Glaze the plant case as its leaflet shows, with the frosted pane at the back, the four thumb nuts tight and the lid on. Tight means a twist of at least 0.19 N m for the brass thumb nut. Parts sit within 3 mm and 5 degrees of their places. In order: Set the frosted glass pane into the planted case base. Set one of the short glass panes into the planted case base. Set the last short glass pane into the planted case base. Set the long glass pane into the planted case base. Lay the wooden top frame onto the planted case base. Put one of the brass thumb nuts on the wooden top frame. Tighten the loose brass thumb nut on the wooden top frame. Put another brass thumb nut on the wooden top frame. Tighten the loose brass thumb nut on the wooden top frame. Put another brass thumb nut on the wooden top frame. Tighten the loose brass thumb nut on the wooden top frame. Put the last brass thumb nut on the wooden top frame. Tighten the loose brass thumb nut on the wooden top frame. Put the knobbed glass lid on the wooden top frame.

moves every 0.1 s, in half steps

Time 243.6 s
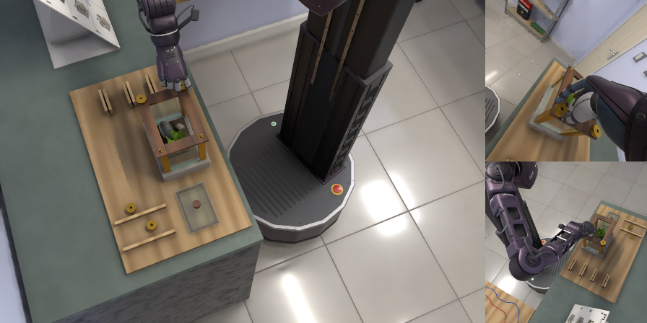C565 R471757418500600500526500403002t500529604i525548605m506537560r492535554l482533549e449683497

Ri495493498
Rt509504499i496494497
Rt509505499i495494497
Rt509506498i494494497
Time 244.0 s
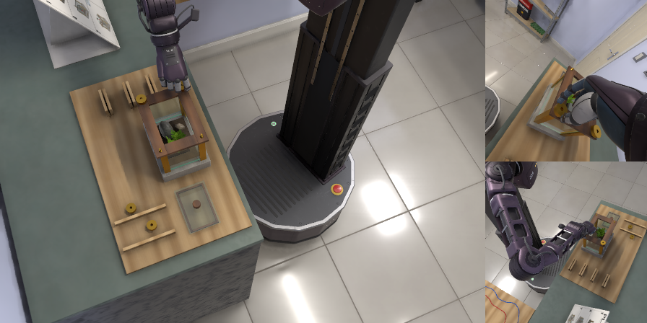C565 R471757418500600500526500403005t503526605i523550606m506537560r492535554l482533549e449683497

Rt510506498i494493497
Rt510507497i494493497
Rt509508497i495492497
Rt508509498
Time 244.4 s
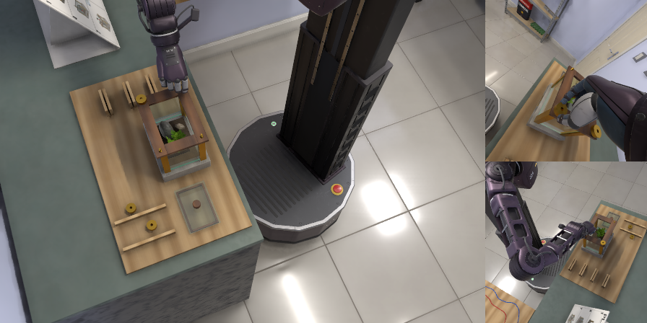C565 R471757418500600500526500403010t509523604i515553606m506537560r492535554l482533549e449683497

Rt504509498i499491498
Rt502503499i500497499
Rt501497500i499504500
Rt501495500i499505500
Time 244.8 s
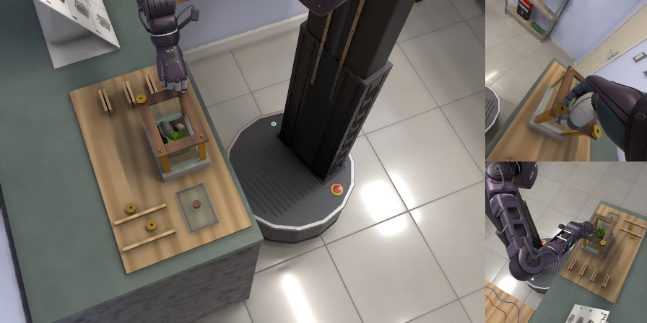C565 R471757418500600500526500403012t511521604i513555606m506537560r492535554l482533549e449683497

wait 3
Ri500501500
hold
Rt500501500i500502500m500500501r500499501l500500501
Rm500499502
Rm500500501
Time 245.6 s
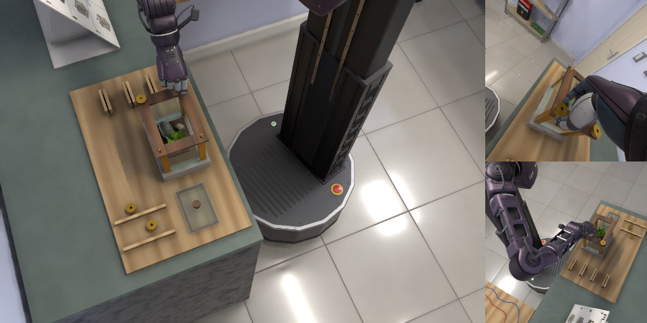C565 R471757418500600500526500403018t512518604i512560606m506537562r492534555l482533550e449683497

R500500500m500500501r500500501l501499501
R500502500
hold
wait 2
Rt500505500i500493499
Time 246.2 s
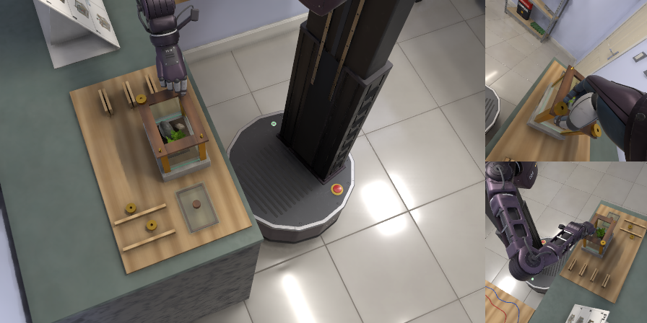C565 R471757418500600500526500403018t512518604i512561606m506537562r492534556l482533551e449683497

hold
Ri500494500
Rt500504500i500499500
Rt501503499i501497499l500500499
Rt501507498i501492498m500500498r500500498l500500498
Rt501508498i501491498m500500497
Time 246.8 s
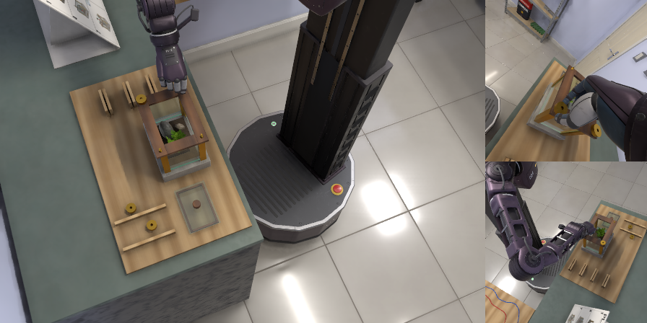C565 R471757418500600500526500403011t512523604i513555605m506537562r492534555l482533550e449683497

Rt501508498i501491498r500500497l501500498
R503500499t501508498m500500497l501500498
Rr500500498
Rm500500497r500500498l500500498
hold
Rm500500497r500500498l500500498
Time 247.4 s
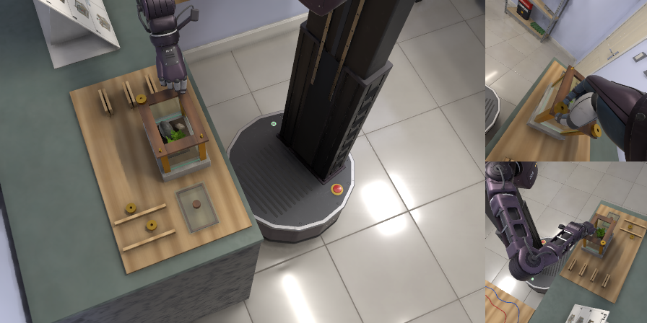C565 R471757418500600500526500403010t513523604i513555605m506537556r492533551l483533546e449683497

hold
Rm500500498r500500498l500500498
hold
Rm500501498r500501498l500501499
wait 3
Rt501505499i501495499m500500501r500500501l500500501
Rt500496500i500504500m500500502r500499502
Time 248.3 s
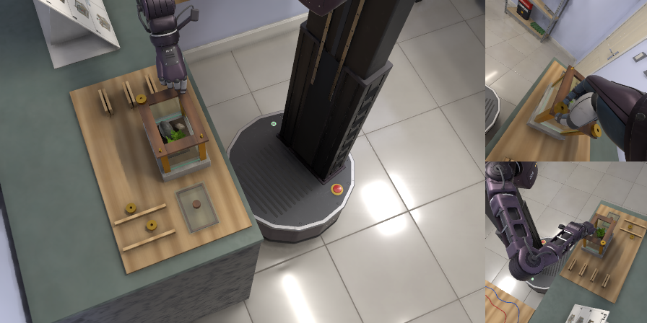C565 R471757418500600500526500403011t513523604i513555605m506538553r492534548l482534544e449683497

Rt499495500i501505500m500500503l500499502
Rt494497500i505503500r500500502
Rt489501500i511499500r500500502l501500502
Rt487506500i513495500m500500501
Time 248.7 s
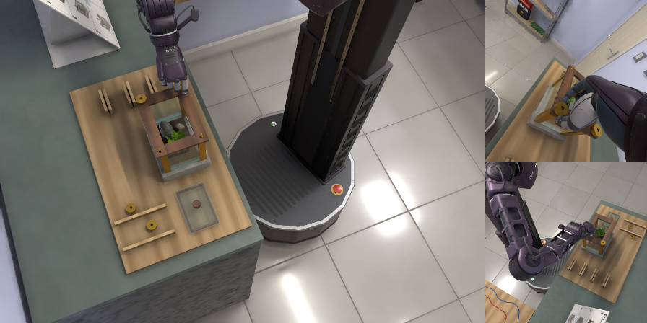C565 R471757418500600500526500403017t509519604i516559605m506538555r492533550l482533546e449683497

Rt490507500i509493500m500499502r500500502
Rt497508500i502492499l500500501
Rt505510499i496490498m500500501
Rt509511499i494489497
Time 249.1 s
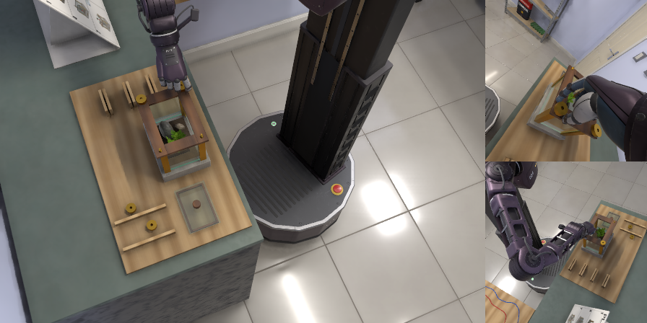C565 R471757418500600500526500403003t500529604i526550605m506537557r492533553l483533547e449683497

Rt509506500i495492498
Ri495493498m500500501
Rt509505499i495493497r500500501l500500501
Rt509505498i494493497
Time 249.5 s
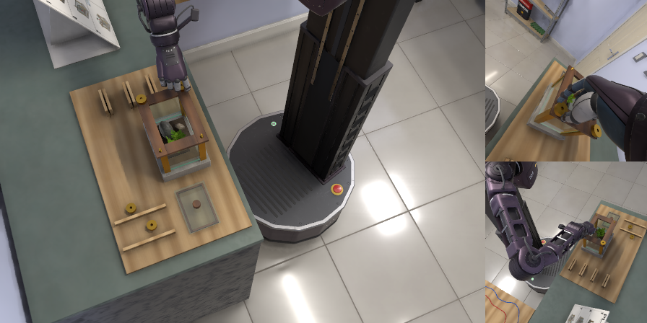C565 R471757418500600500526500403004t502528605i523551606m506538558r492533553l482533548e449683497

Rt510506498i494493497
Rt510507498i494492497
Rt510508497i495491497
Rt509510497i496490497
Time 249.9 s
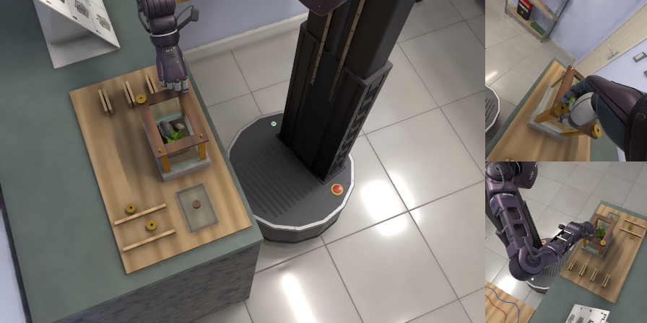C565 R471757418500600500526500403009t508524605i516554606m506538558r492534554l482533548e449683497

Rt508510497i498490497
Rt504499500i498501500
Rt503497500i499504500
Rt502496500i499505500
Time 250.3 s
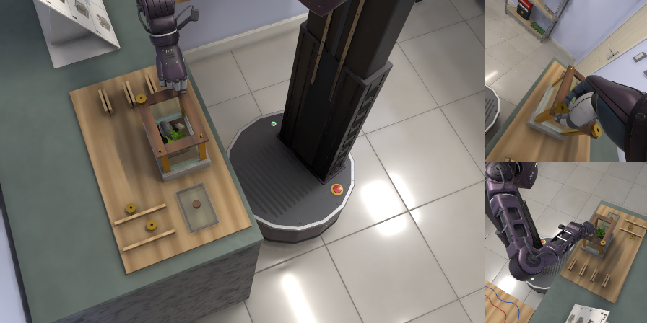C565 R471757418500600500526500403013t513522605i513556606m506538558r492534554l482533548e449683497

Rt497497499i502503499
Rt490500500i508500500
Rt485504500i513496500
Rt486507500i512493500
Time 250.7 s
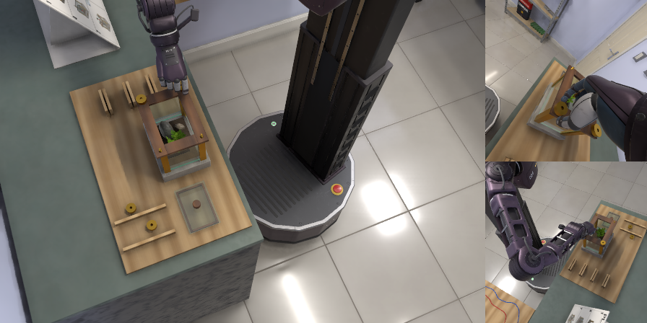C565 R471757418500600500526500403015t505520605i520558606m506538558r492534554l482533548e449683497

Rt494508499i506492499
Rt502510499i499491498
Rt508511499i495490498
Rt509507500i494491498
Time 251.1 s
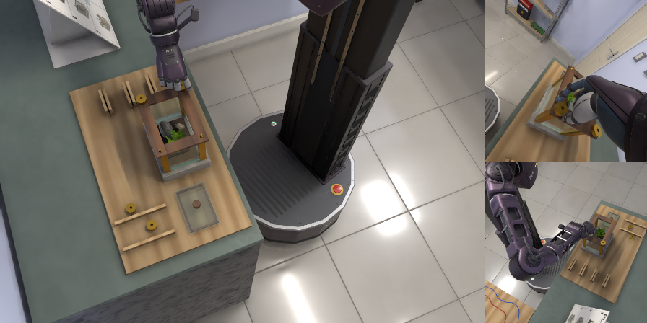C565 R471757418500600500526500403003t500529604i526550605m506538558r492534554l482533548e449683497

Rt509505500
Ri495493497
Rt509506499i495493497
Rt510506498i494493497
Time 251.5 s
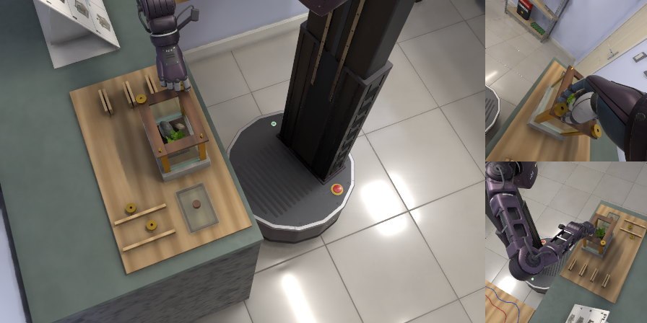C565 R471757418500600500526500403004t502528605i523551606m506538558r492534554l482533548e449683497

Rt511507498i494492497
Rt511508497i494492497
Rt510509497i495491497
Rt509510497
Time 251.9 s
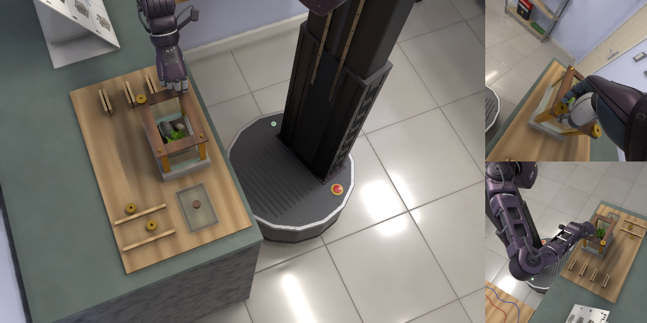C565 R471757418500600500526500403010t509524605i515554606m506538558r492534554l482533548e449683497

Rt505500500i497500500
Rt504498500i499502500
Rt502496500i499504500
Rt500496499i501503499
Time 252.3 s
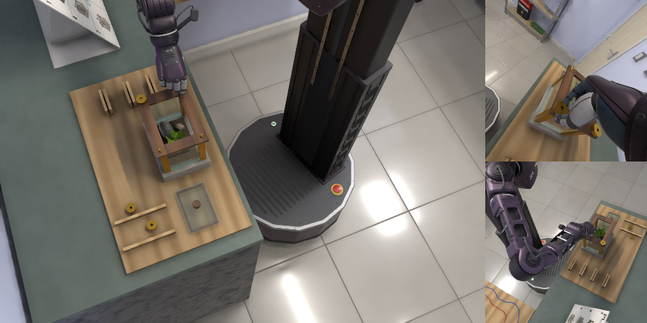C565 R471757418500600500526500403014t513521605i512557606m506538558r492534554l482533548e449683497

Rt493498499i506502499
Rt487502500i511498500
Rt486506500i513494500
Rt491508500i509493500
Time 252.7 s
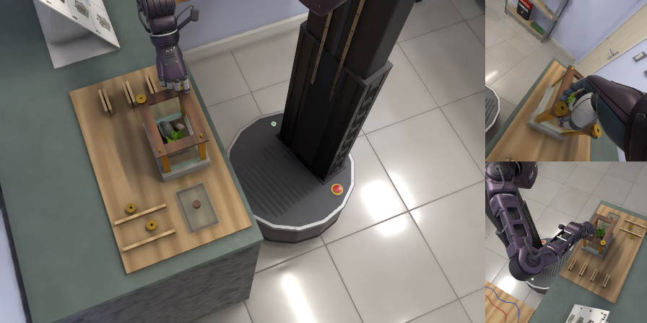C565 R471757418500600500526500403014t502521604i523556605m506538558r492534554l482533548e449683497

Rt499509500i502492499
Rt506511499i496490498
Rt508511499i493489497
Rt508506500i494491498
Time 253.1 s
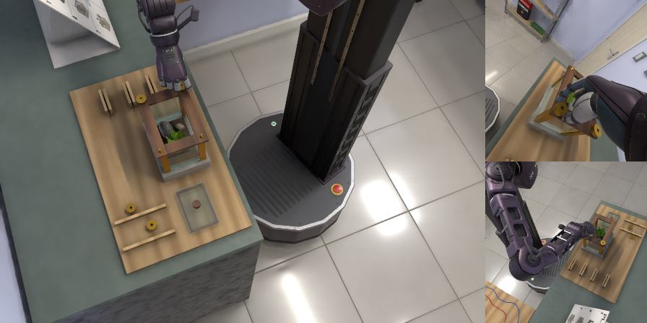C565 R471757418500600500526500403002t500529604i526550605m506538558r492534554l482533548e449683497

Rt509505500i495492498
Rt509505499i495492497
Rt510506498i494492496
Rt511507497i494492496
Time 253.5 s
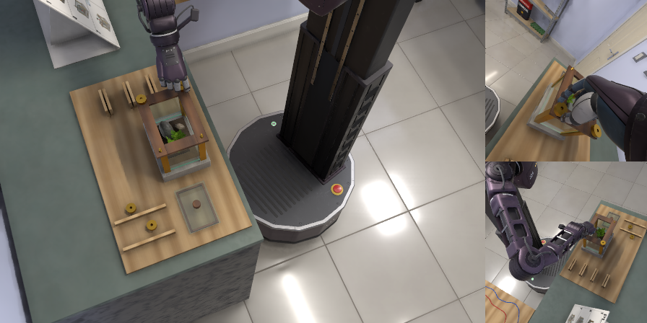C565 R471757418500600500526500403005t503527604i522552606m506538558r492534554l482533548e449683497

Rt511507498i494491497
Rt511508497i495491497
Ri496490497
Rt508510497
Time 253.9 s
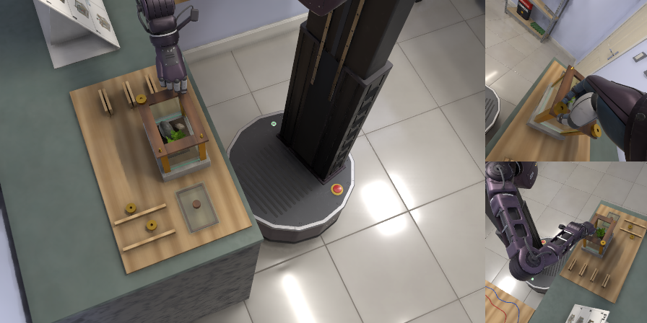C565 R470757418500600500526500403010t510524604i514555606m506538558r492534554l482533548e449683497

Rt504498500i498501500
Rt503495500i499504500
Ri499505500
Rt497497500i504503500
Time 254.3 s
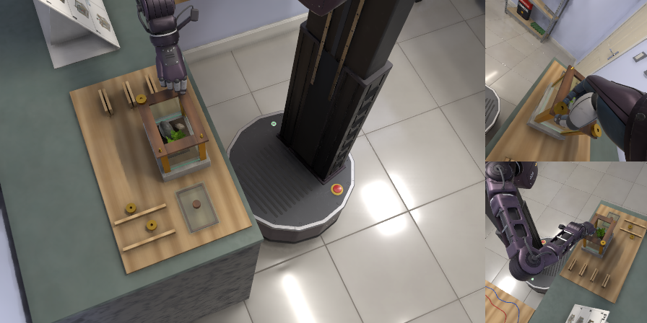C565 R471757418500600500526500403015t513520604i512558606m506538558r492534554l482533548e449683497

Rt490501500i510499500
Rt485505500i513495500
Rt487507500i511493500
Rt495508500i504492499
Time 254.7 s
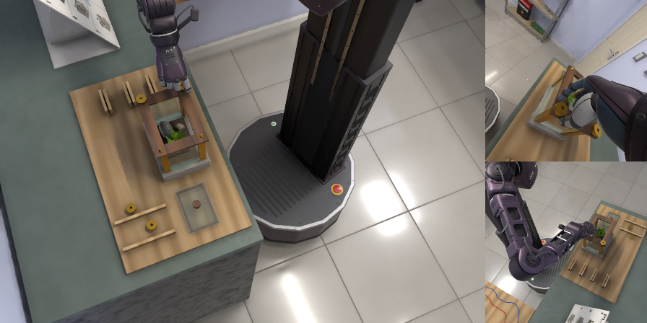C565 R471757418500600500526500403011t499523604i525555606m506538558r492534554l482533548e449683497

Rt504510499i498491498
Rt509511499i494489497
Rt509507500i494491498
hold
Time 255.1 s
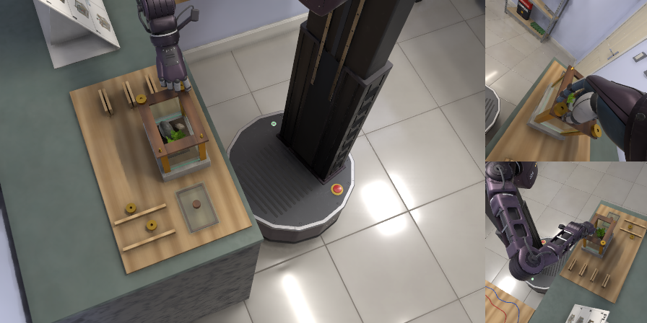C565 R471757418500600500526500403003t501529604i525551606m506538558r492534554l482533548e449683497

Rt509505499i495492497
Rt510505498i495492496
Rt511506498i494492496
Rt511506498i493492497
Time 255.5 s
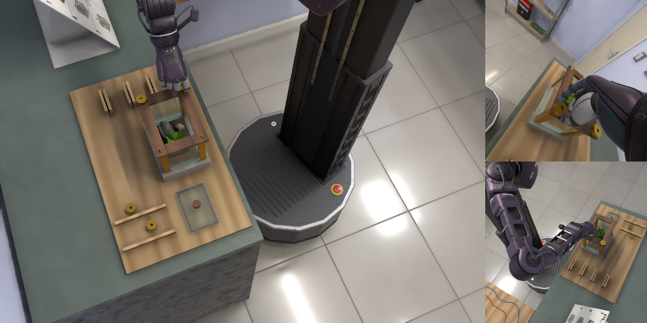C565 R471757418500600500526500403005t503527604i521553605m506538558r492534554l482533548e449683497

Rt512507498i494491497
Ri495491497
Rt511508497
Rt508498500i498501500
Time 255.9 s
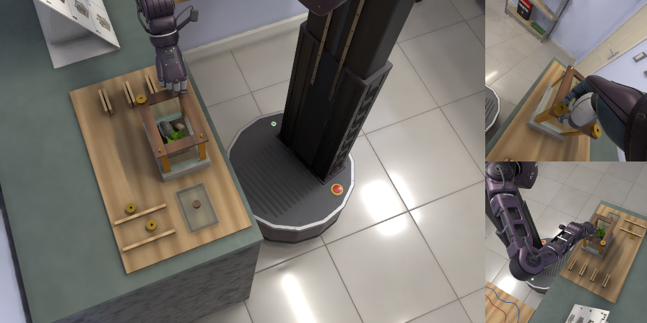C565 R470758418500600500526500403008t506525604i514554605m506538558r492534554l482533548e449683497

Rt508495500i499504500
Rt507494501i499505500
Rt501496500i501504500
Rt492499500i507501500
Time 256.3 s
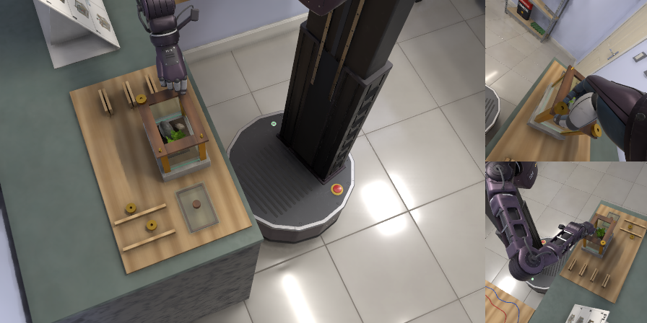C565 R471757418500600500526500403016t514519604i513559605m506538558r492534554l482533548e449683497

Rt486504500i512497500
Rt486507500i513493500
Rt492508500i508492500
Rt500509500i500491499
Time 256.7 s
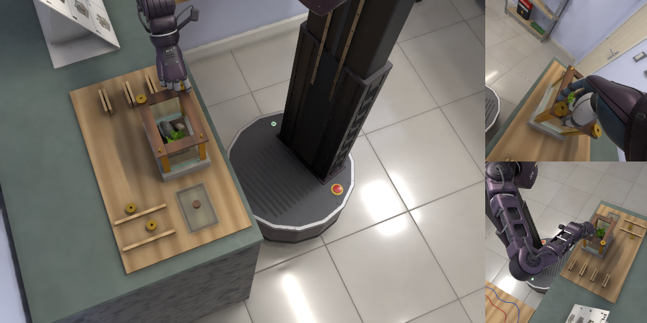C565 R471757418500600500526500403010t499523604i526555606m506538558r492534554l482533548e449683497

Rt507511499i495490497
Rt509510499i494490497
Rt508505500i495492498
Rt509505499
Ri494493497
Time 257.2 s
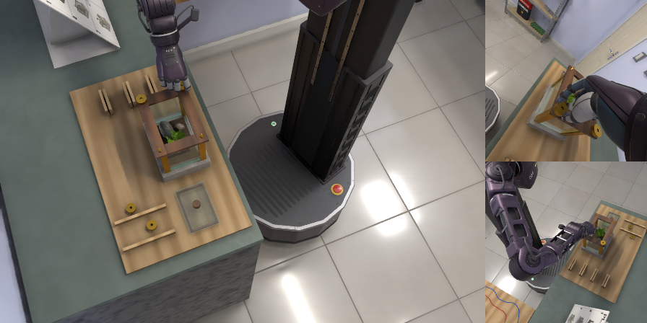C565 R471757418500600500526500403002t502529604i524550606m506538558r492534554l482533548e449683497

Rt510505498i494493496
Rt511505498i493493496
Rt512506498i493493497
Rt513507498i494492497
